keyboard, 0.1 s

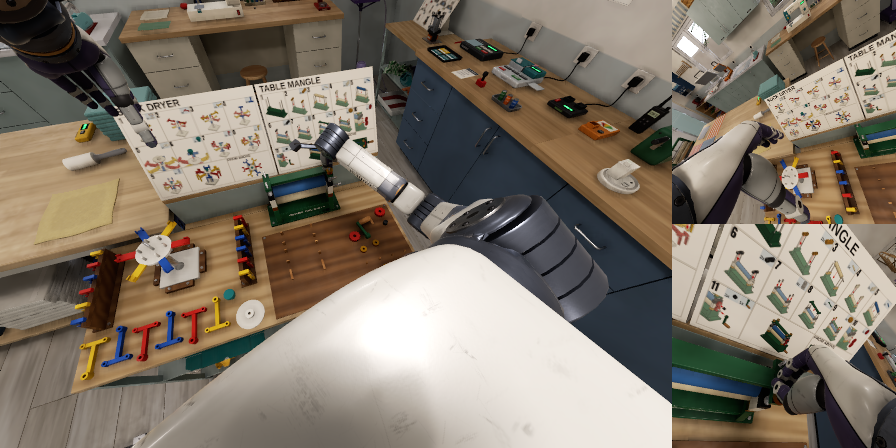R -27 570 600, -1 100 1, -1 -1 100, 0, tips 28 50 118, 23 54 124, 6 57 125, -10 43 56, -22 42 51. L -317 215 333, 0 100 0, 63 0 -78, 96, tips 15 12 123, 21 -106 124, 4 -106 125, -13 -107 122, -28 -104 102. Base. Head -39 57. Camera 782, 0 84 54, 100 0 0

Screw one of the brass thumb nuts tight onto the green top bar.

R> z19 thumb -1 -10 1 index 0 8 0 middle 1 7 0 ring 0 -1 5 little 0 -1 4
